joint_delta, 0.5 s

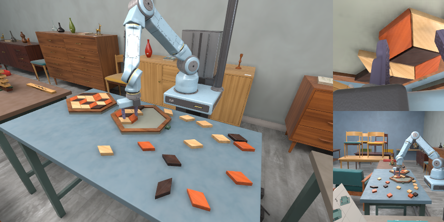R joints 38 41 32 120 -53 35 -42, 487 -104 55, 1 0 -100, 87 -50 1, 52. Torso joints 538. Base. Camera 1046 361 469, -78 -40 -49, -47 88 2

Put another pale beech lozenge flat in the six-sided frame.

R434593523277505660409500
